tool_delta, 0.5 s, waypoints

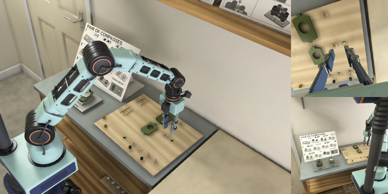R 131 1054 1016, -1 100 0, 69 0 -72, 34. Base. Camera 1147, 1 65 76, 100 -2 0

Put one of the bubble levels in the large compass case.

R505521528499501500500 B500500500
